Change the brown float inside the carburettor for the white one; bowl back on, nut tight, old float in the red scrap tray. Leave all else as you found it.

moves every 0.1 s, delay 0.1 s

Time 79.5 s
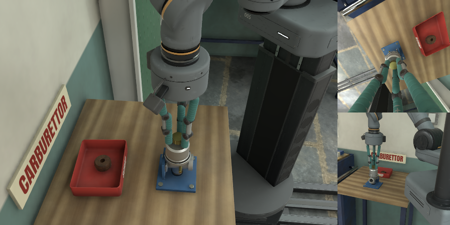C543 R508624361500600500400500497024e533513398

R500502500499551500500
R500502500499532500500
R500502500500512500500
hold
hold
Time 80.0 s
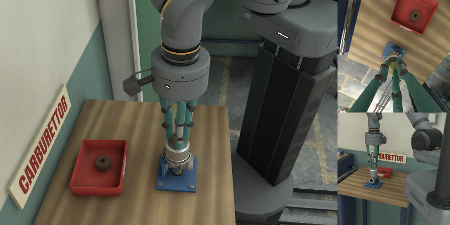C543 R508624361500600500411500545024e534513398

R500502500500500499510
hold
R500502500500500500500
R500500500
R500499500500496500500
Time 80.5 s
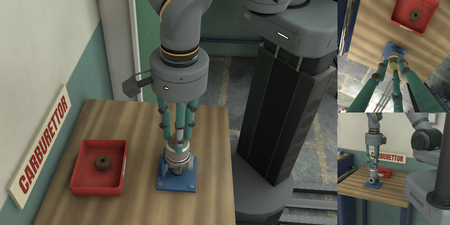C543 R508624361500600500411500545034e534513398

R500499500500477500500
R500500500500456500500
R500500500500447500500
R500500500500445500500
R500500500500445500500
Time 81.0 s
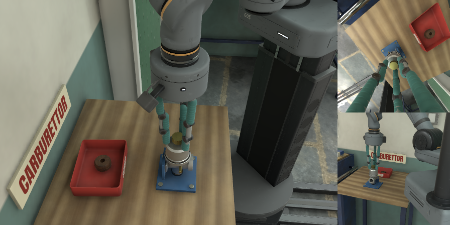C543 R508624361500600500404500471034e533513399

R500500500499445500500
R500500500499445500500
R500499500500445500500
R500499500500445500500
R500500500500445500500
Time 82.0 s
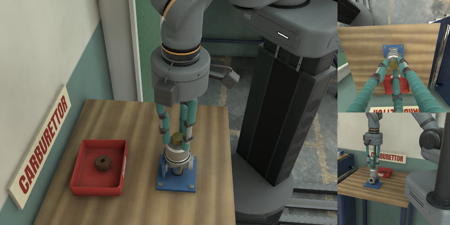C543 R508624361500600500573500432034e530514402

R500500501500445500500
R500500501500446500500
R500499500500445500500
R500499499500445500500
R500500500500445500500
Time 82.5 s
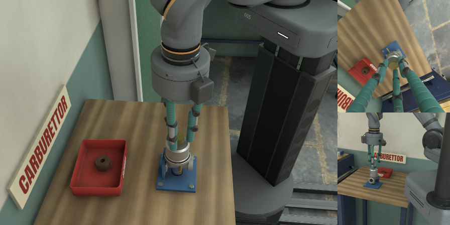C543 R508623361500600500598500518034e529514403

R500500500500445500500
R499500500500445500500
R500500500500445500500
R500500500500445500500
R500500500500445500500
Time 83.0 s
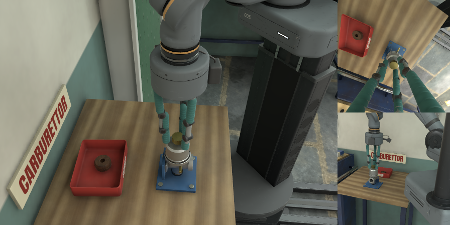C543 R508623361500600500523500597034e527516405

R500500500500445500500
R500500500500445500500
R500500500500449500500
R500500500500468500500
R500500500
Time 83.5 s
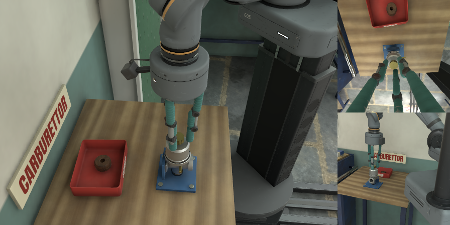C543 R508623361500600500440500580034e527516405

hold
R500500500499500500466
hold
R500500500
hold
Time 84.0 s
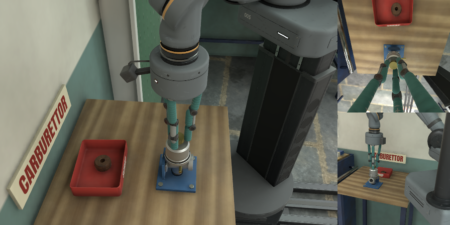C543 R508623361500600500437501578025e527516406

hold
hold
hold
hold
R500500500500504500500
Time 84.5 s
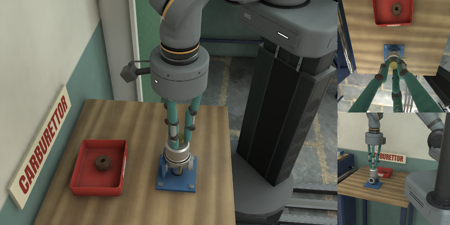C543 R508623361500600500437500578024e527516406

R500500500501524500500
R500499500501544500500
R500498500500553500500
R500498500500554500500
R500497500500555499500
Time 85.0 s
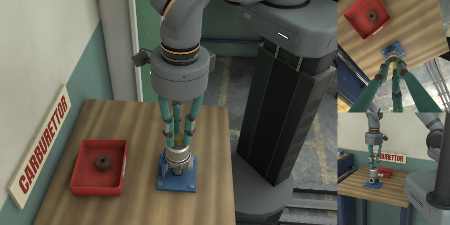C543 R508623361500600500497500600024e527516405

R500497500500556499500
R500497500500555500500
R500497500500555500500
R500497500500555499500
R500497500500555500500
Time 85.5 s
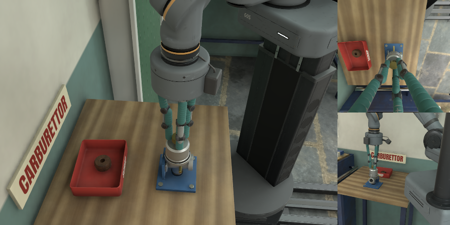C543 R508624361500600500590500543024e528515404

R500497500500555500500
R500497500500555500500
R500497500500555500500
R500498500500555500500
R500498500500555500500
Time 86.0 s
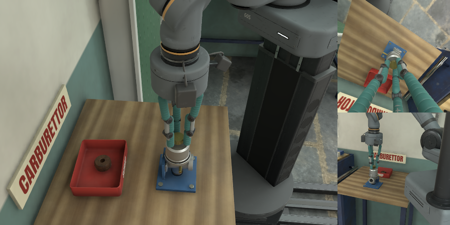C543 R508624361500600500583500444024e529514402

R500498500500555500500
R500497500500555500500
R500497500500556500500
R500497500500556500500
R500497500500555500500
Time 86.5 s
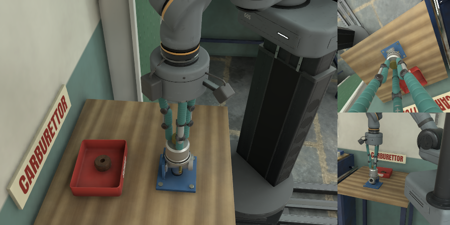C543 R508624361500600500503500400024e531513401

R500497500500555500500
R500497500500555500500e501498501
R500497500500555500500
R500497500500555500500
R500498500500555500500
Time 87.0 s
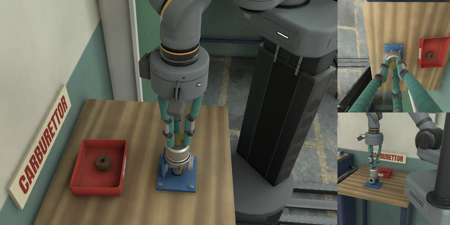C543 R508624361500600500415500447024e532513400

R500498500500555500500
R500498500500555500500
R500498500500552500500
R500497500500532500500
hold
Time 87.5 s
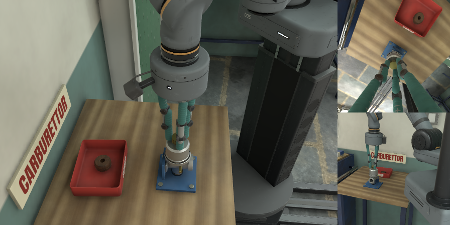C543 R508624361500600500409500541024e534513398

hold
hold
R500499500500500500510
R500500500500496500500
R500500500500477500500
R500501501500456500500
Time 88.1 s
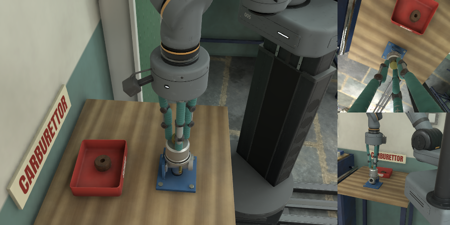C543 R507623361500600500408500539032e534513398

R500501501500446500500
R501500501500445500500
R501500501500445500500
R500500500500445500500
R500500500500445500500
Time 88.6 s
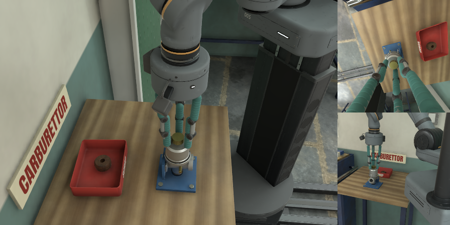C543 R508624361500600500412500452034e532513399

R500500500500445500500
R500500500500445500500
R500500500500445500500
R500500500500445500500
R500500500500445500500
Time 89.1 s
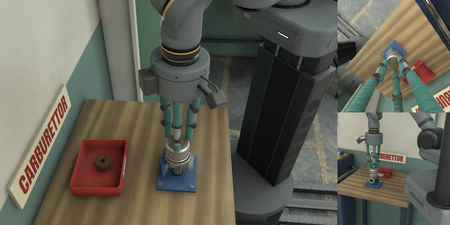C543 R508624361500600500498500400034e531513401

R500500500500445500500
R500500500500445500500
R500500501500445500500
R500500500500445500500
R500500500500445500500
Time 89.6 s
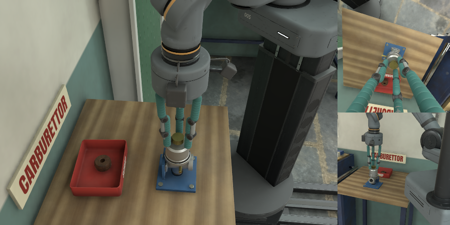C543 R508624361500600500590500457034e529514403

R500500500500445500500
R500500500500444500500
R500500500500445500500
R500500500500445500500
R500500500500445500500
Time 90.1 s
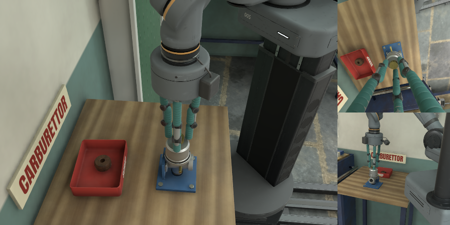C543 R508624361500600500582500557034e528515404

R500500500500445500500
R500500500500445500500
R500500500500446501500
R500500500500445501500
R500500500500445500500
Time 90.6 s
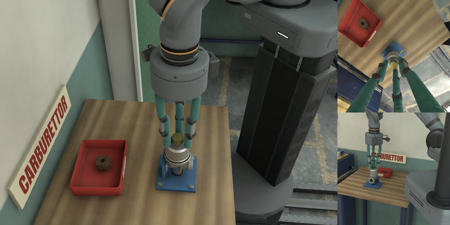C543 R508624361500600500503500600034e527516405

R500500500500449500500
R500500500500468500500
R500500500500488500500
hold
R500500500500501500466
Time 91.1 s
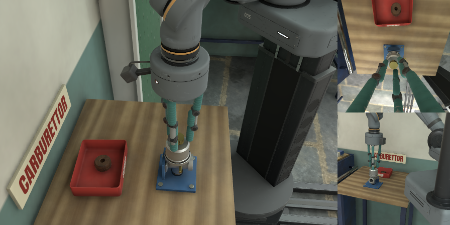C543 R508624361500600500437500577034e527516406

hold
R500501500
hold
hold
hold
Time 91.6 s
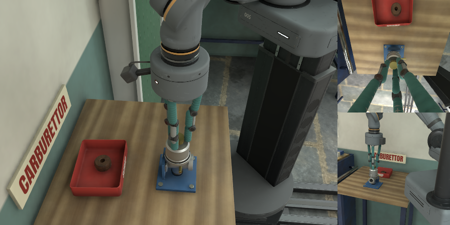C543 R508624361500600500437500578025e527516405

hold
hold
R500500500500503500500
R500500500500523500500
R500499500500544500500
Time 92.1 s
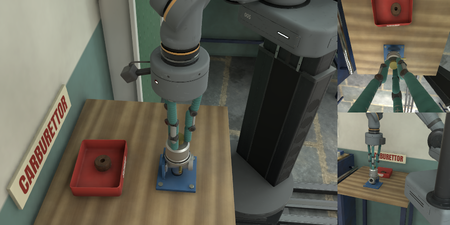C543 R508624361500600500439500579025e527516405

R500498500500553499500
R500498500500555499500
R500497500500555500500
R500497500500555500500
R500497500500555499500
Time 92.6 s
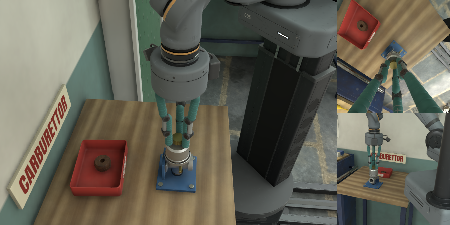C543 R508624361500600500529500596024e528515405

R500497500500555499500
R500497500500555500500
R500497500500555500500
R500497500500556500500
R500497500500555500500
